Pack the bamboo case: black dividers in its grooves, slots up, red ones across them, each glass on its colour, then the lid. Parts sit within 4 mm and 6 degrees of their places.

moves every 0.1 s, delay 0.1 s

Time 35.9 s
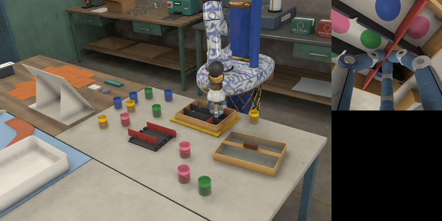C529 R550710621501600502578501437005t500487645i508506645m493506646e549572650

Rt500499500m499500500
Rt500500501i503501501m497501501
Rt500500501m496501501
Ri503501502
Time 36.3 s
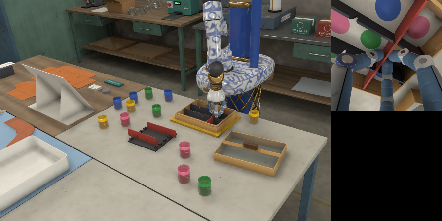C529 R550710621501600502578501437010t500486646i510507645m490506646e549572650

R499497500t500499500
R499485500
R497474499500502500500t500497500i503501500m497502500
R487477496500509500500t500496500m497502500
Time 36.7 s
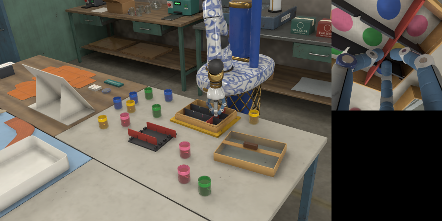C529 R549704621500600502577501436014t500485646i512508647m487507646e549568655

R476486492500515500500i503501500
R471494490500517500500i502501500
R471497491500518500500
R471499491500519500500
